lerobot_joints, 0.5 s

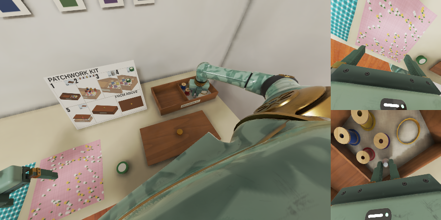R joints 22 68 -31 92 84 -87 82, 425 -510 50, 12 -12 -99, -66 -75 1, 19. L joints 38 60 -37 125 115 -130 97, 372 304 159, 0 0 -100, 0 -100 0, 110. Torso joints 347. Base. Head -36 54. Camera 122 -43 593, 47 -34 -81, -59 -81 0
{"right_j1.pos": 22.3, "right_j2.pos": 67.6, "right_j3.pos": -30.8, "right_j4.pos": 92.1, "right_j5.pos": 84.2, "right_j6.pos": -86.6, "right_j7.pos": 81.8, "right_grip.pos": 17, "left_j1.pos": 37.7, "left_j2.pos": 59.7, "left_j3.pos": -36.5, "left_j4.pos": 125.5, "left_j5.pos": 115.1, "left_j6.pos": -130.3, "left_j7.pos": 97.1, "left_grip.pos": 100, "t1.pos": 346.7, "forward.pos": 0.0, "left.pos": 0.0, "turn_left.pos": 0.0, "pan.pos": -35.9, "tilt.pos": 54.5}

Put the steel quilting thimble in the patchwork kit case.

{"right_j1.pos": 22.1, "right_j2.pos": 66.0, "right_j3.pos": -31.2, "right_j4.pos": 90.2, "right_j5.pos": 82.3, "right_j6.pos": -85.0, "right_j7.pos": 80.6, "right_grip.pos": 11, "left_j1.pos": 37.7, "left_j2.pos": 59.7, "left_j3.pos": -36.6, "left_j4.pos": 125.4, "left_j5.pos": 115.1, "left_j6.pos": -130.3, "left_j7.pos": 97.2, "left_grip.pos": 100, "t1.pos": 346.6, "forward.pos": 0.1, "left.pos": 0.1, "turn_left.pos": 0.0, "pan.pos": -35.9, "tilt.pos": 54.5}
